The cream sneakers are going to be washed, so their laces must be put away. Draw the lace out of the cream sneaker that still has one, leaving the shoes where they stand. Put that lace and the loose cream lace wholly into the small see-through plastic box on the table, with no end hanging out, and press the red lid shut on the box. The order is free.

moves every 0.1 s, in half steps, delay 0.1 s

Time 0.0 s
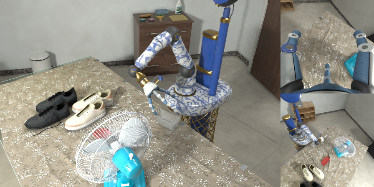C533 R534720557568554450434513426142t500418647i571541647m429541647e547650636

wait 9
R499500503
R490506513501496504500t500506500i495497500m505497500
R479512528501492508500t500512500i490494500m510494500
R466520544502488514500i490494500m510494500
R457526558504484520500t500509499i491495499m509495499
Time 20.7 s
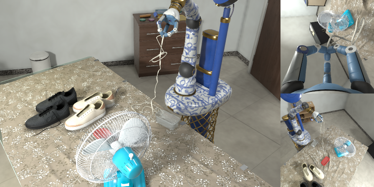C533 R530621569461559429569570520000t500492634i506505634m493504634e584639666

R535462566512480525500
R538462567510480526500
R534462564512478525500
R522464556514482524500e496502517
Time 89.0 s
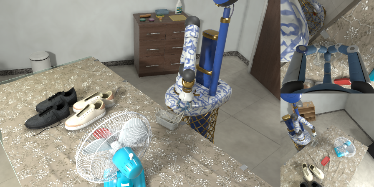C533 R569760596501600501456501410004t500491633i509506634m492506634e578639652

R440516528505450496500
R440516528505450496500
R442516523501450497500
R448516515497450499500
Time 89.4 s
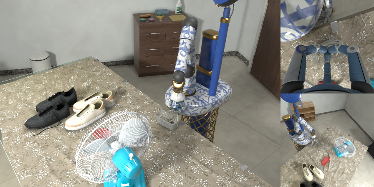C533 R556764602502600504492504400004t500490633i509506633m492505634e574640649

R452516504494450502500
R457516494493448503500
R460516490494448502500
R460516492498450501500
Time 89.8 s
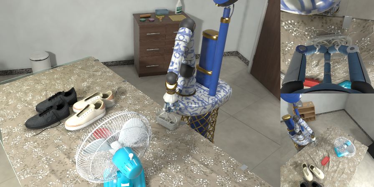C533 R546768601501600500530500405004t500490633i508506633m491505634e569641645

R463520493498450501500
R470526495498452501500t500508494
R478526498501460502500
R485522500501468502500
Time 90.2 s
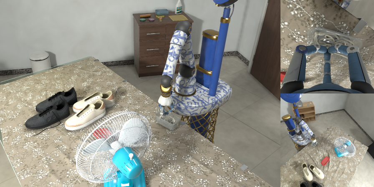C533 R539773600500600500561500421004t500490634i508506633m491505634e562643640

R493512499498482501500
R498504501
hold
hold
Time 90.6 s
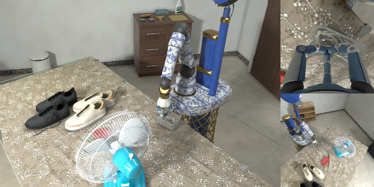C533 R538774600500600500567500426004t500490634i508506633m491505634e561644639

hold
Rt500507495i491494493
R500498500t500504497i495496496m506497495
Rt500499499i501499499m500500498
R500498500t500499499i501500499m499501498
R500498500502498499500t500494498i506502499m495503498
R500498500t500497499i503501500m498502499
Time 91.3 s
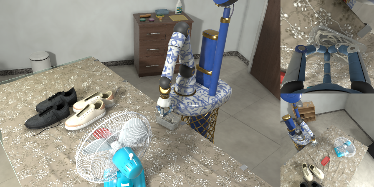C533 R538774600500600500567500426006t500489633i510506632m490506633e561644639

R500496500t500493500i507504500m494504500
Rt500498500i502502500m497501500
R500494500t500493500i506504500m494503500
R500494500t500498500i502501500m498501500
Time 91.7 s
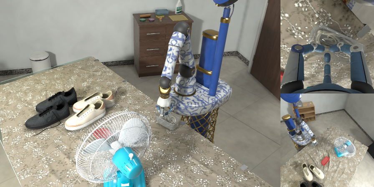C533 R538773600500600500568500426018t500483632i515509632m485508632e562644640

R500492500t500493500i506503500m494504500
R500492500t500498500i502501500m498501500
R500492500t500493500i506504500m494504500
R500490500t500499500i502501500m498501500
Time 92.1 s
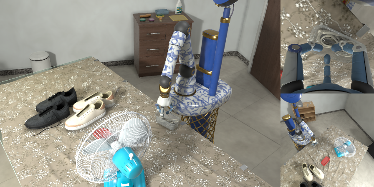C533 R538772600500600500568500426028t500477632i519511632m481511632e563643641

R499478498500498500500t500494500i506504500m494503500
R497464497500494500500t500499500i501501500m498501500
R497450497500488500500t500493500i506503500m494503500
R495440493498480501500t500498500i501501500m499501500
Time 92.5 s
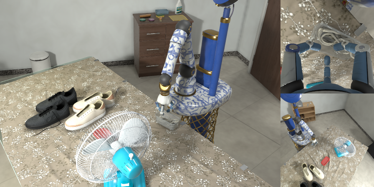C533 R538766600500600500570500429038t500473632i523514632m476513632e567641646

R492432490497472503500t500494502i506503503m494503503
R492432490495470504500i504502502m496502502
R493448492495476504500t500494504i505503504m495503504
R497472497496486501500
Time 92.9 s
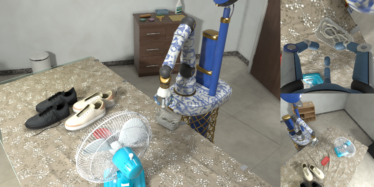C533 R536752598498600497583500444049t500467634i528516634m471516635e574639654

R497488499498494501500
hold
hold
hold
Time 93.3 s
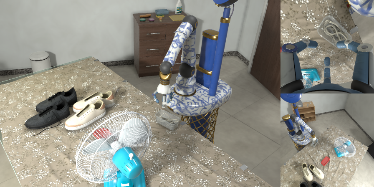C533 R536749597497600496585501448055t500464637i531518637m469518637e575639655

Rt500497502i503502502m497502502
Rt500479506i519511507m481511507
Rt500452503i543524504m458525504
Rt500437491i554531494m446531494
Rt500448484i547527485m453527485
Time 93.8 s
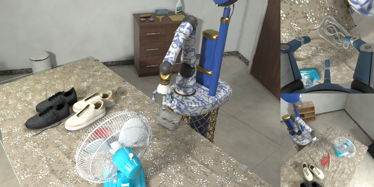C533 R536749597497600496585501447140t500420642i567539644m433539644e575639655

Ri528517485m471516485
hold
Rt500497498
hold
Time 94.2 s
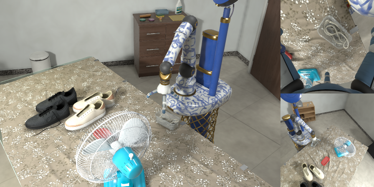C533 R536749597497600496585501447142t500392627i595555629m404555629e575639655

R502500499503496501500t500500501i500499500m501500500
R502500499508486503500
R502498499513474506500
R504498500519464510500
